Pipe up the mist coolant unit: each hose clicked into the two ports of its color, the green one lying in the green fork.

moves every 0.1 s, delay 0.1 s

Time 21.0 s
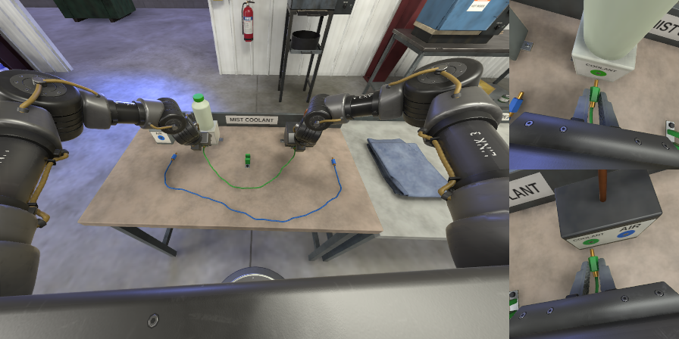C552 R544639392501586551600500498017e589544332 L440639396502584555600501495017e399546325

R501500506500499500500 L499500507500501500500e499507501
R499499507 L500499507
R500499508 L500500507
R500500507 L501500507501500500500
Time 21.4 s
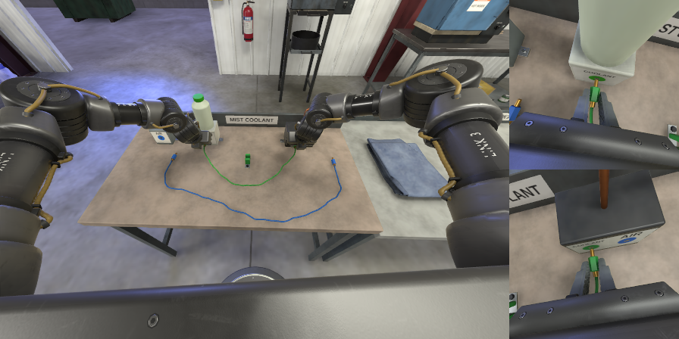C552 R545639395500586551600500499017e588545332 L440640399503583555600501494017e399548325

R501500506 L500499507
R500500505501500500500 L500499505
hold
hold
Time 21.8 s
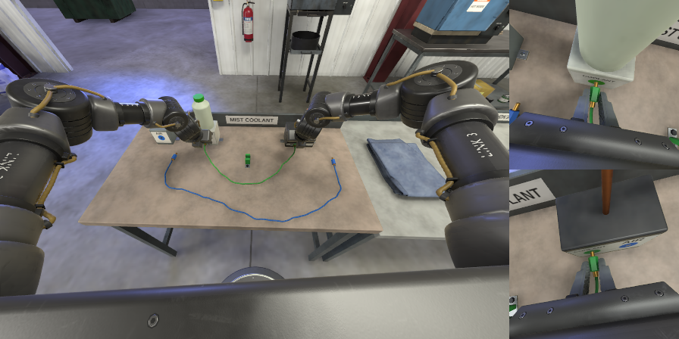C552 R545639397500586551600500500017e587545333 L440640401503584555600501494017e400549326

hold
hold
R500500505 L500499505
R500499507 L500499508
R500499509 L500499510502500500500
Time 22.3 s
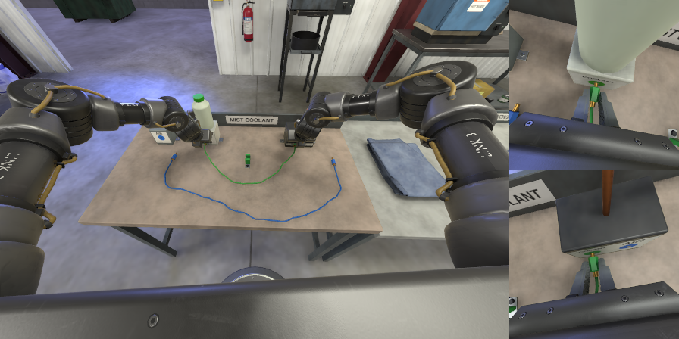C552 R545639398500586551600500499017e587545333 L440640402503584555600501494017e401549326

R501500511502500500500 L500499512
R500500513 L500499514
R500500515503500500500 L500499516503500500500
R500499516504500501500 L500499516504500500500
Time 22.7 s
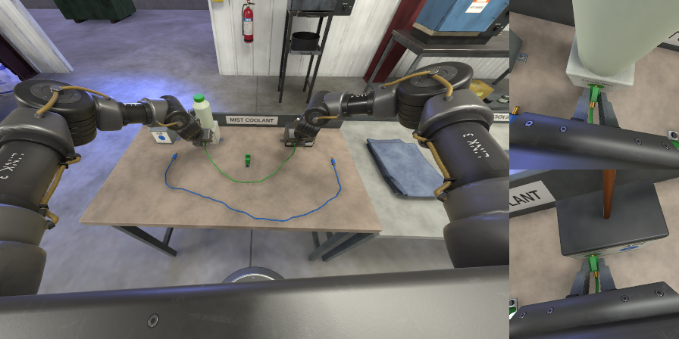C552 R545639400501586551600500500017e586546334 L440640404503584555600501493017e402550327

R500499516 L500499517
R500499517
L500499517
hold
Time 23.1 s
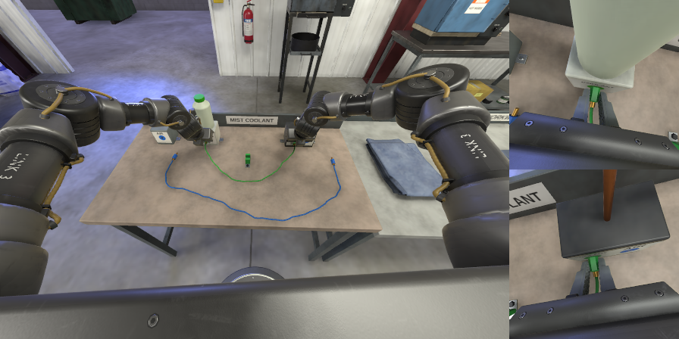C552 R545639401500586551600500500017e586547335 L440640405503584555600501493017e403550329

hold
R500499511502500500500 L500499511503500499500
R500499506501500500500 L500499506501500499500
R500500501 L500500501
R500500498 L500500498
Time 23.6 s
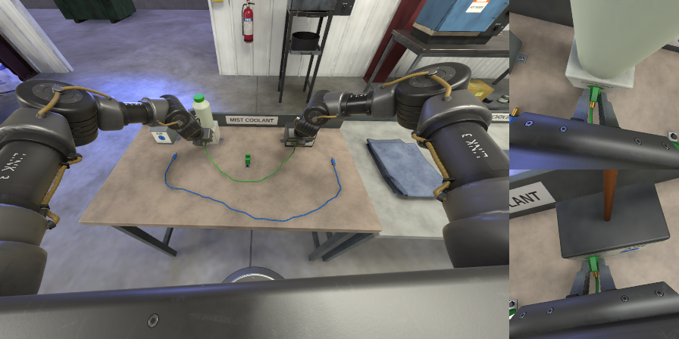C552 R545639399500587550600500500017e587546333 L440640403503584554600500494017e401549326

R500499497 L500500498
L500499498
L500499498500500500500
hold
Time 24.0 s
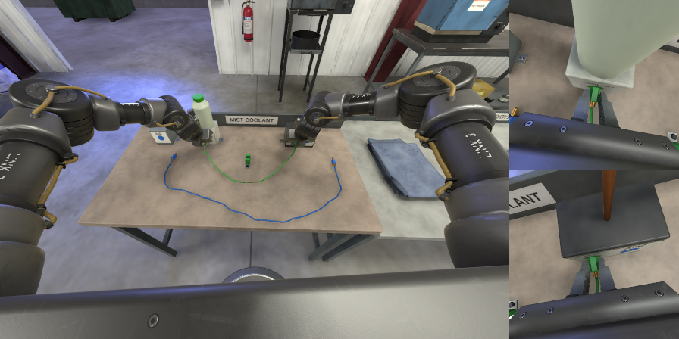C552 R545639398500586551600500500017e587545332 L440640402503583555600500494017e400549325

hold
R500499499
hold
hold
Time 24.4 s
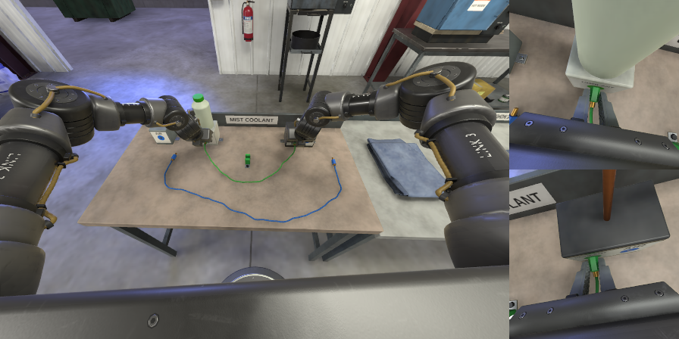C552 R545639398500586551600500500017e587546332 L440640402503583555600500494017e400549325

hold
R500499498500500500510 L500499497500500500510
R500499498500500500509 L500499497500500500509
hold
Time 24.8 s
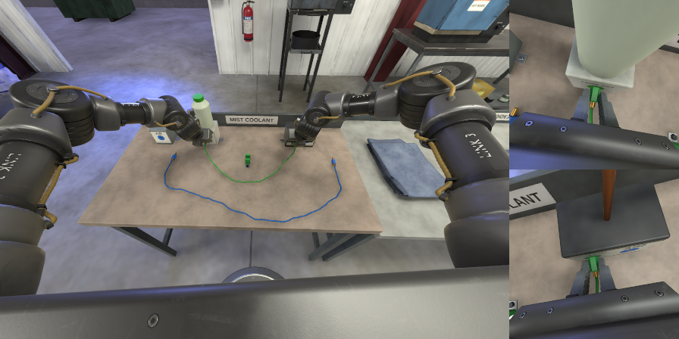C552 R545639398500586551600500499021e587546332 L440640402503583555600501494027e400549325

hold
R500497498500500500503 L500499499
R500492494 L500495496
R500483488499500500512 L499491493500500500506
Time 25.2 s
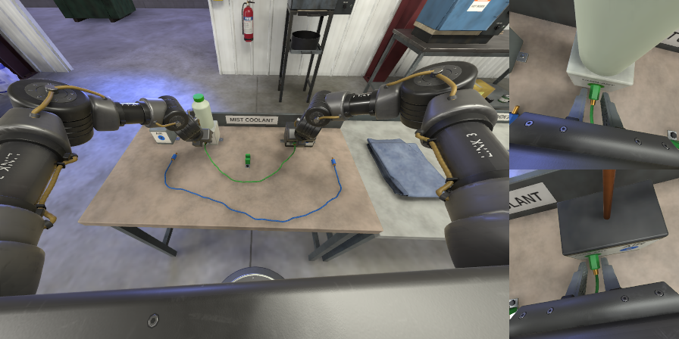C552 R545638397500586551600500500030e588544332 L440639401503583555600500494026e400548325

R499474481499498500500 L498487491
R495471477498494499504 L498485488500500500511
R488479475496487498500 L497483486
R482489475493480497500 L493483485499501500504
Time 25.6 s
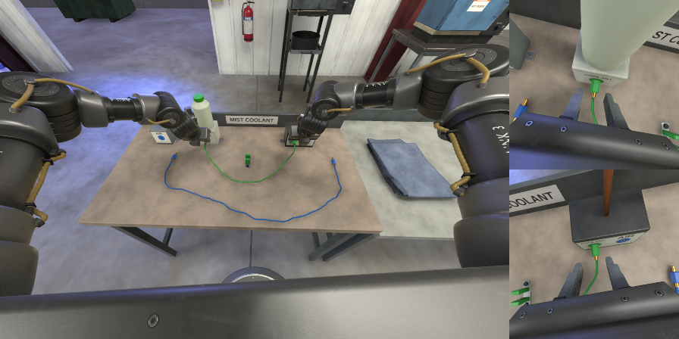C552 R542628388497587549600499509042e592536330 L439633397503583556600501494037e395544324

R478498475492475496500 L487487484499502500500
R476502476493472497500e499493499 L481490484499502500504
R476504476494471498500e498496500 L477494483499502500500
R476503476495470499504e499497500 L474496483499503500500
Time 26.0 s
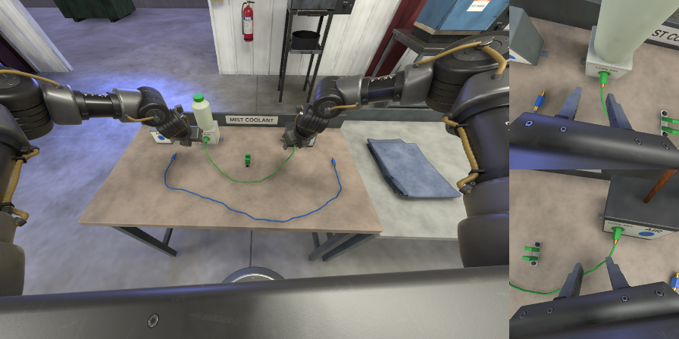C552 R533628378484592536588497547042e592533330 L432628390504584555600501491045e386539319

R476503476496471501500 L472500483498503500500
R476503476497471502505 L471502484498503500504
R476503476498471502500 L470503485499504500500
R476502476499470503500 L470503486499504500500
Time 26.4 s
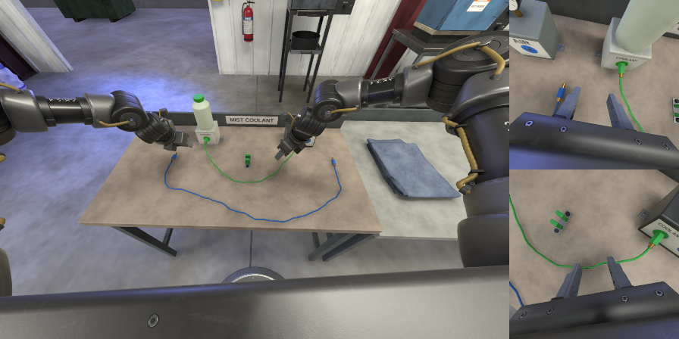C552 R522629368471593522561501579047e592534330 L420629383507585553599500486049e373539311

R476502476500471505500 L470504486499503500500e477499480
R476502476501471506500 L472505487499503500504e479502481
R477502476502471507503 L474508489499503501500e480510482
R476504477502472508500 L477511492499503500500e483515485
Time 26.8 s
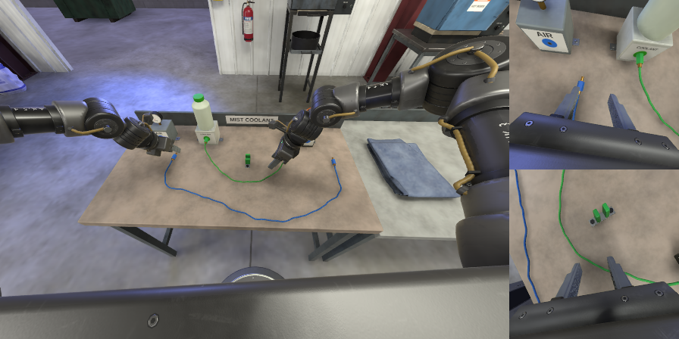C552 R512630358457590508522502597050e591536330 L408631378509585551598501481053e364541303

R475510479503476507500 L482512495499502500500e488511488
R477515484503482506500 L487511499
R483515491501490504500 L494510503500501500500
R490513496500496502500 L498508503
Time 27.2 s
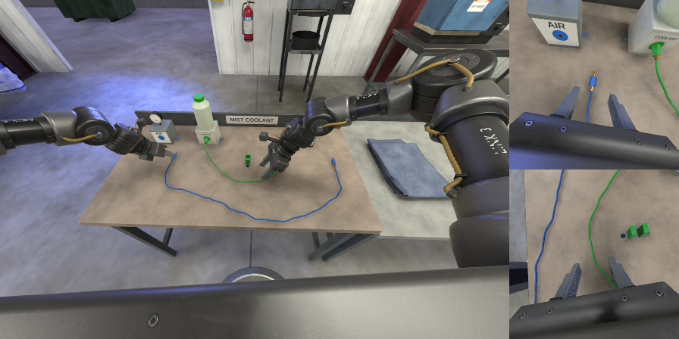C552 R503635351449586498495500600050e588542332 L402636377510586550598500479053e361545300

R495507499 L500505502
hold
hold
hold
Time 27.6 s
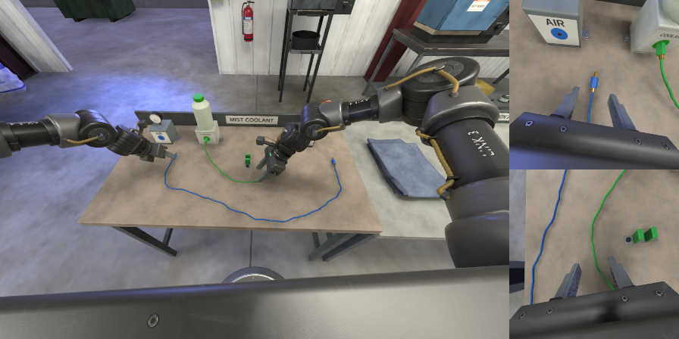C552 R502637351449586497495500600050e587544333 L402637378510586550598500479053e361546300

hold
hold
hold
R501500501 L501499501
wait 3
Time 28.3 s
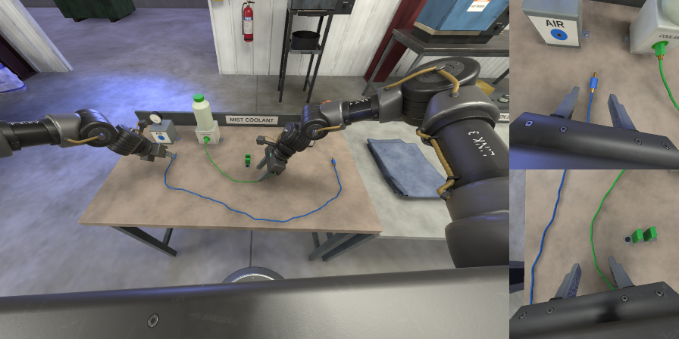C552 R502637351449586498495500600050e587544333 L402637378510586550598500479053e362546300

R496506499500500500486
R491513498500500500476
R487521498500501500500
R485525498e482517505
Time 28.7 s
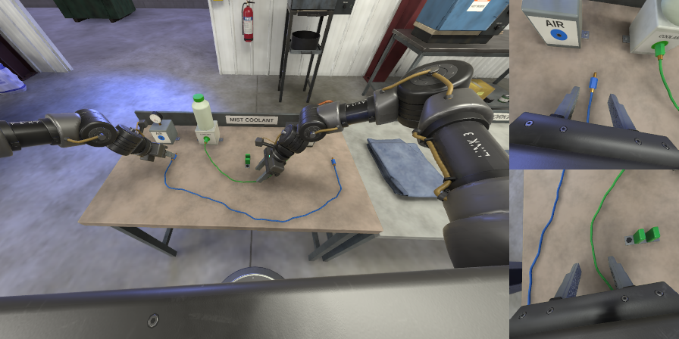C552 R499641351449586498495500600039e583548334 L402637378510586550598500479053e362546301

R487521498
R491514499
R496507499
hold
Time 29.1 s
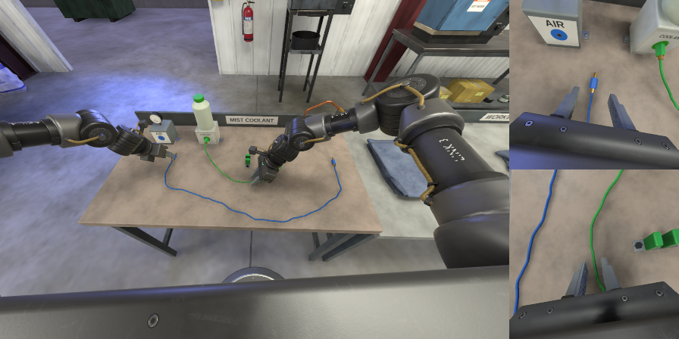C552 R495649350449586498496500600026e579553335 L402637378510586550598500479053e362546300

hold
R500500500500500500474
hold
hold
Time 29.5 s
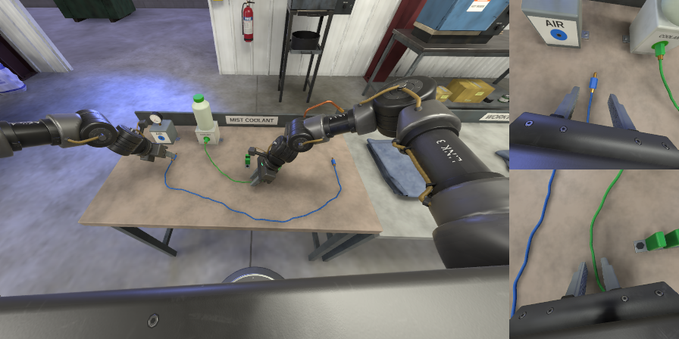C552 R494649351449586498496500600019e578553335 L402637378510586550598500479053e362546300

hold
hold
hold
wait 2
R500492502
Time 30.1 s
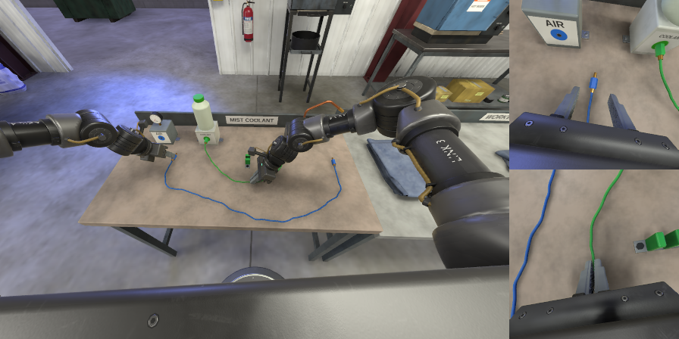C552 R494649351449586498496500600004e578553335 L402637378510586550598500479053e362546300

R501484504
R501476508
R500472512500501500500
R501476521500504500500
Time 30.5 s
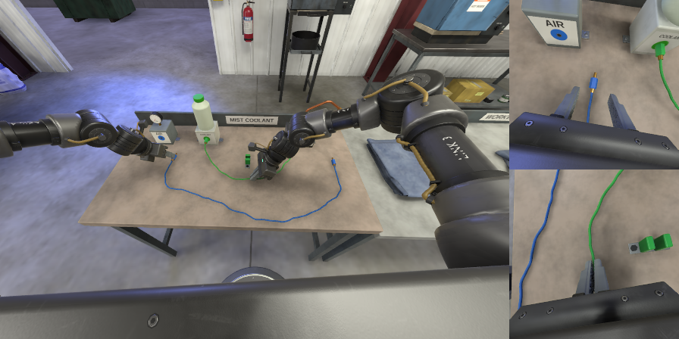C552 R495642353449586498496500600004e579547335 L402637378510586550598500479053e362546300

R502484529500506500500
R502492536499507500500
R501497538500508500500
R501501538500509500500
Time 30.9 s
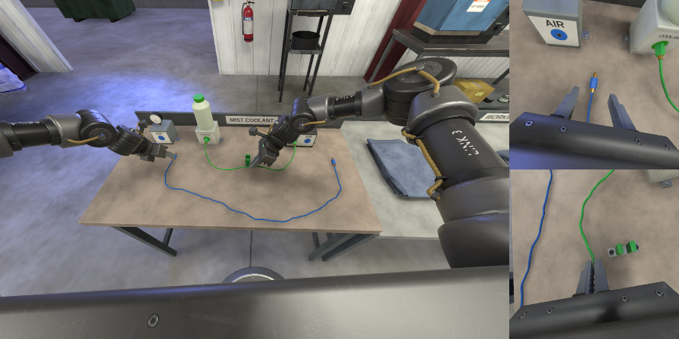C552 R495636366449586502504501600004e577545335 L402637378510586550598500479053e362546301

R502503536500508500500
R502509525501506500500
R501516512
R500520504
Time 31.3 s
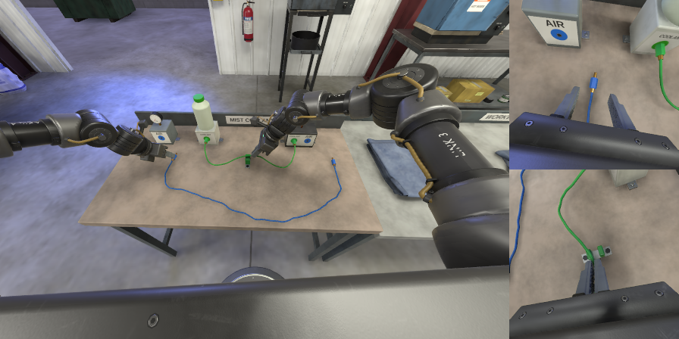C552 R496639378449586507514500599004e573550336 L402637378510586550598500479053e362546300

R500520502500501500500
R500519500
R500516500
R500510499
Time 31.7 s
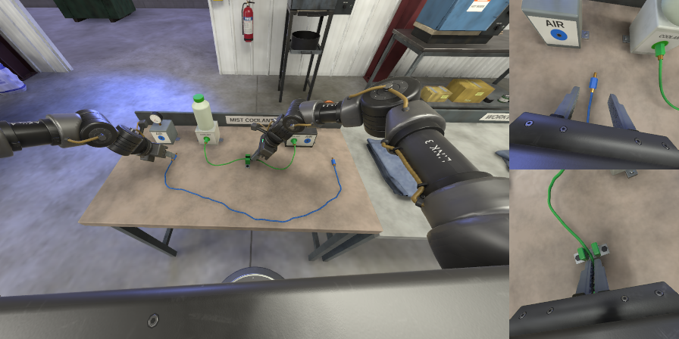C552 R496647379449586507515500599004e571555336 L402637378510586550598500479053e362546300

hold
hold
hold
R500500500500500500510
R500500500500500500509
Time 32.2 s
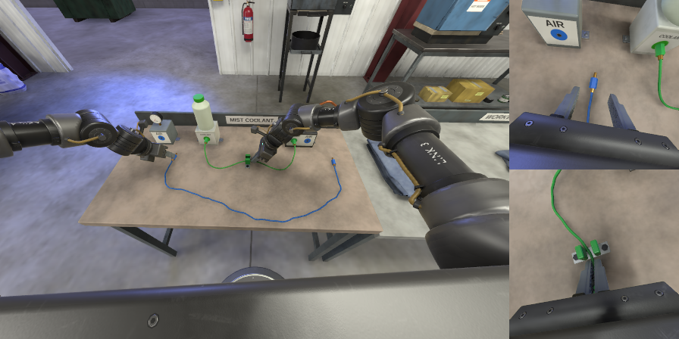C552 R496649379449586508515500599004e571556336 L402637378510586550598500479053e362546300

hold
hold
R503496500500499500504
R507489499
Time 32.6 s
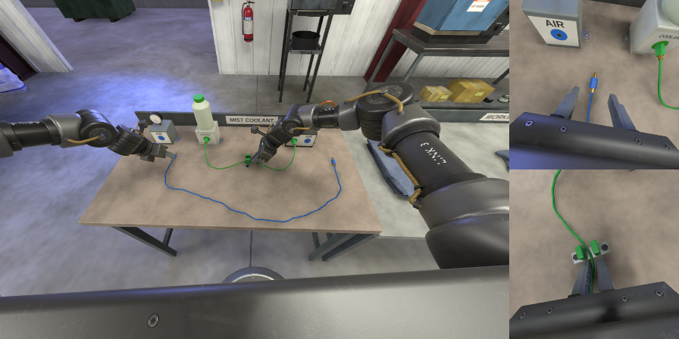C552 R496648379449586507515500599013e572556336 L402637378510586550598500479053e362546300

R513480498500501500513
R520471497500502499500
R530471496499507498505e529470495
R541478495498514496500e533473492
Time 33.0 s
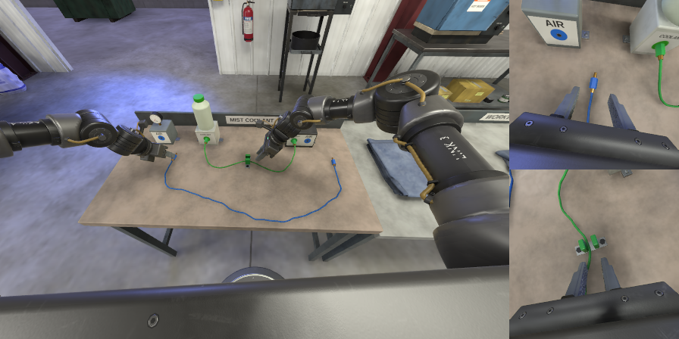C552 R505638378451587509519500598031e581546334 L402637378510586550598500479053e362546300

R549488493497521495504e538481489
R555494492496526494500e540489487
R559497492497529494504e540491485
R560497491499530495500e539492483
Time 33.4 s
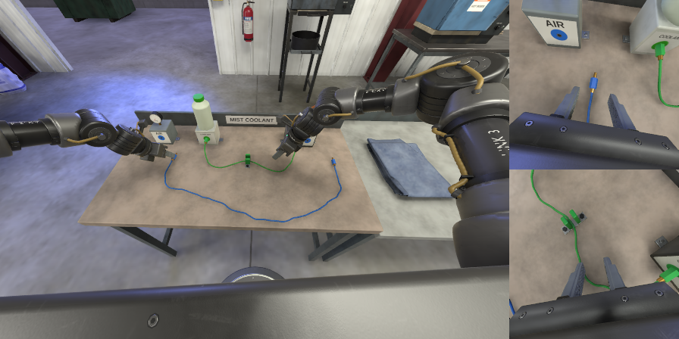C552 R527634374463591521553502585039e597540329 L402637378510586550598500479053e362546300

R560497491500530496504e539494481
R559497491501530497500e536495480
R559497492502530499504e536497478
R558498492504530500500e534497477
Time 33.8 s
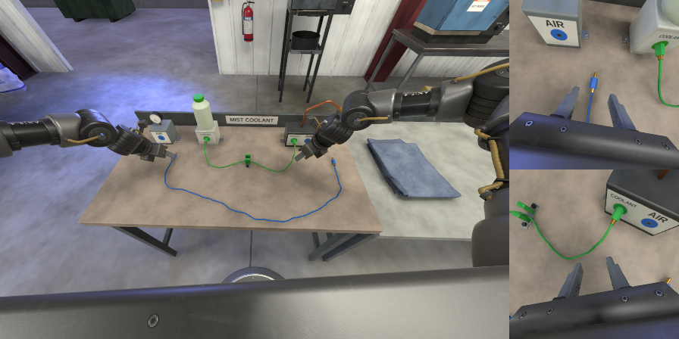C552 R552633370479591535584498554047e614538320 L402637378510586550598500479053e362546300

R559497492505530500504e534500475
R559496491506529501500e536509472
R557499494507528503503e536517470
R552505498507525503500e529515472
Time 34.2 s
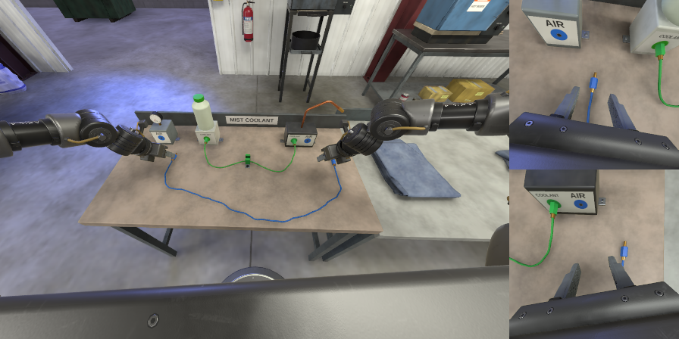C552 R577632367495587549599498514054e629541308 L402637378510586550598500479053e362546301

R539510503506519502500
R520513507504510501500
R507513507
R501507504
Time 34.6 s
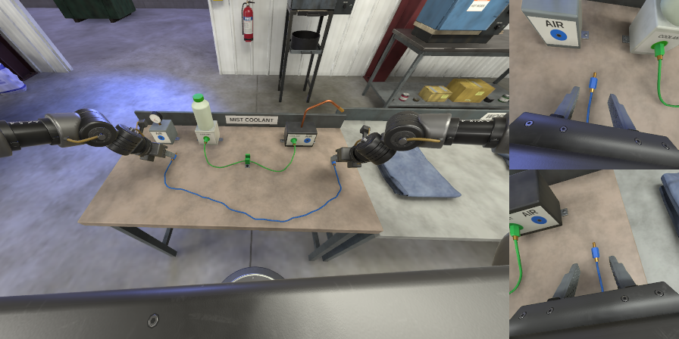C552 R587636369502584554600500496054e633546303 L402637378510586550598500479053e362546300

R500501501500500500500
hold
hold
R499500500
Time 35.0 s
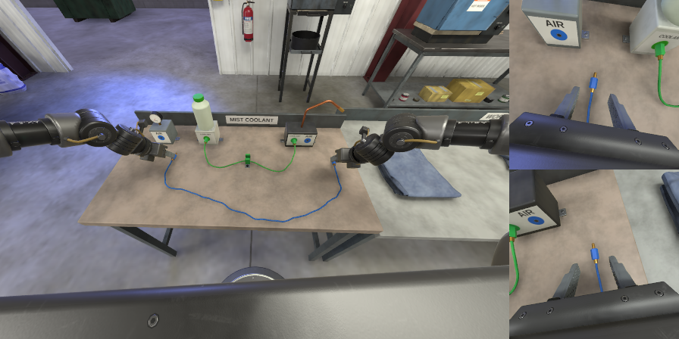C552 R588637369502584554600500496054e633546304 L402636378510586550598500479053e362546300

hold
R499500500
R499500500
R499500500
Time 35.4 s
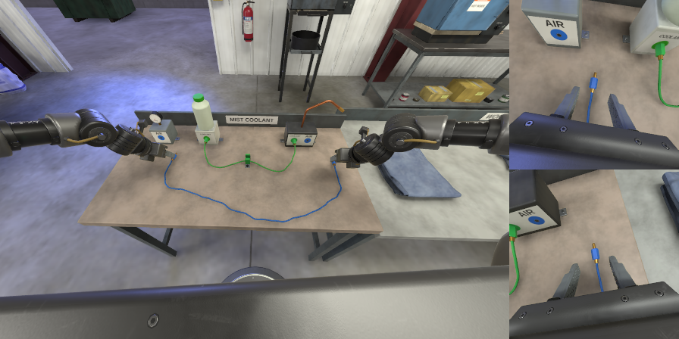C552 R587637369502584554600500496054e633546304 L402637378510586550598500479053e362546300

hold
hold
R501507503500502500487 L500507503502499500488
R501515506500504500481 L500515507504498499483
R502522511 L501522512504498499500
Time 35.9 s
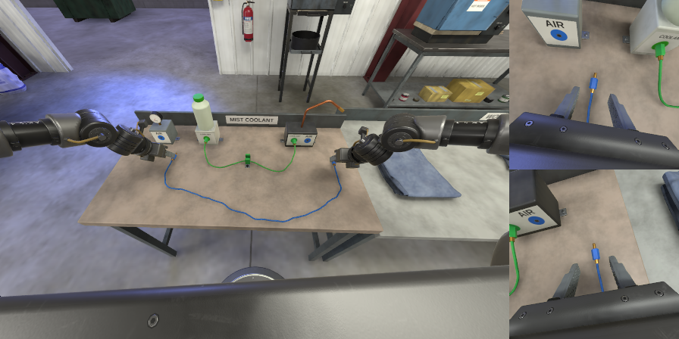C552 R587639370503584554600500494054e631548306 L402638379510585552598501480053e362548301

R501525514500502500500 L502525515
R501520512 L502521513501499500500
R501513508 L502513508
R501506504 L501505503501500500500
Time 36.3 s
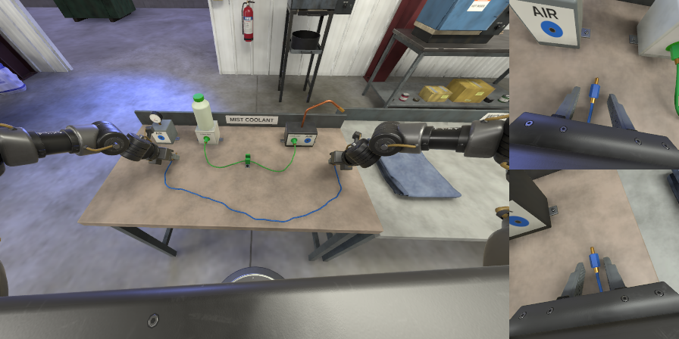C552 R588648375505584554600500492035e628553308 L403648384510583554598500482036e366555304

L500501501
hold
R500500500500500500465 L500500500500500500464
hold
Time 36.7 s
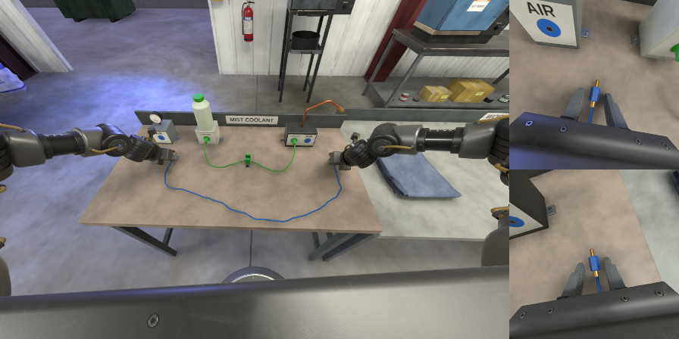C552 R588649376505584554600500492035e628554309 L403649385510583555598500482029e366555305

hold
hold
hold
hold
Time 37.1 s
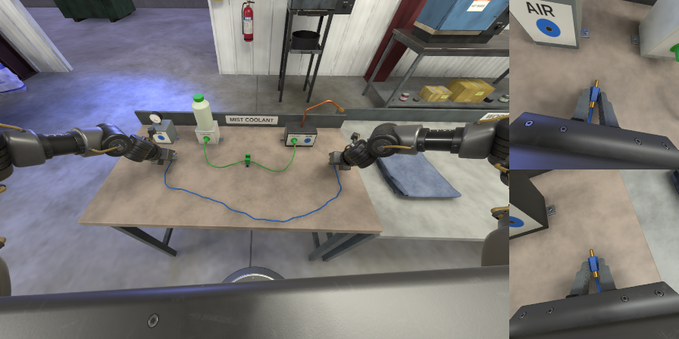C552 R588649376505584554600500492017e628554309 L403648385510583555598500482017e366555305

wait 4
R501499499
hold
hold
hold
R499492500 L499494500
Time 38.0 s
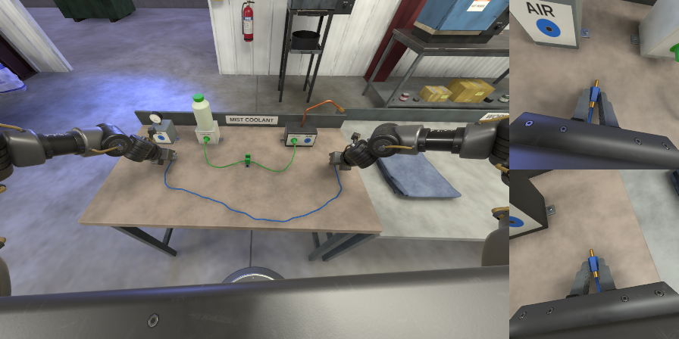C552 R588649375505584554600500492017e628553309 L403648385510583555598500482017e366555305

R495484501 L497487501500499500500
R482479505e490487511 L489482503500497500500
R467479509500499500500e478487520 L480483507500496500500
R455484513500498500500e468489528 L472486511500494500500
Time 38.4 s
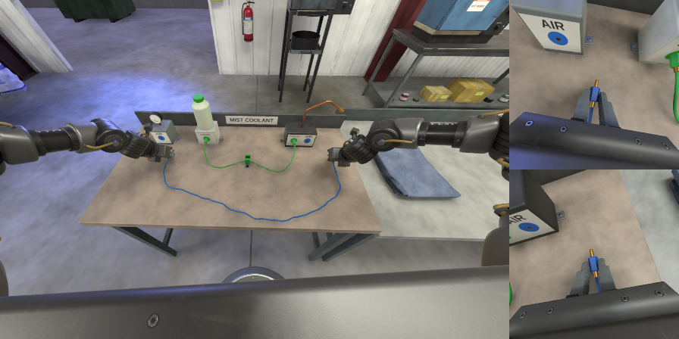C552 R581642378504584554600500492017e624550313 L399643387508583555599501485017e364552304

R450491516500497500500e463495527 L469490514499493499500
R455495520e462498527 L471492517500493500500
R464498522500498500500e466501522 L476495518500494500500
R478500521e475501515 L484498517
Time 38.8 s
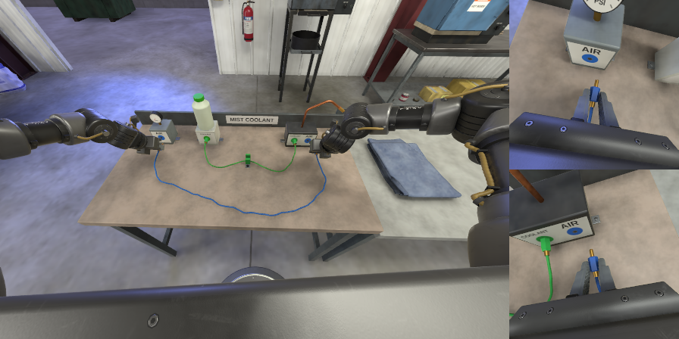C552 R563638386503584554600500495017e609548323 L387639393503583555600500495017e365550304

R491501518 L492500514500498500500
R498500511 L498500508
L500499503
L500499500
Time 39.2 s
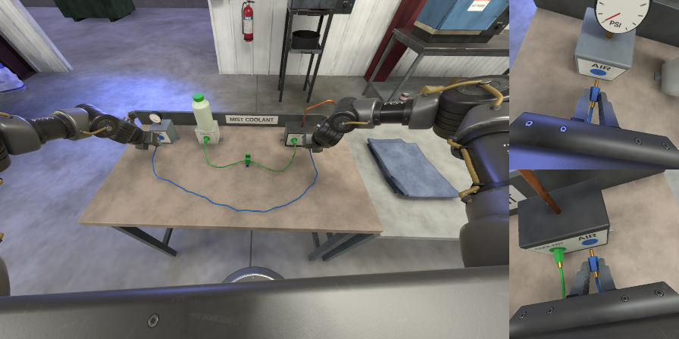C552 R560639391502584554600500496017e605548325 L385639397502583555600500496017e367551306

hold
hold
R500501505499500500500 L500500505
R501502510 L500500510501500501500
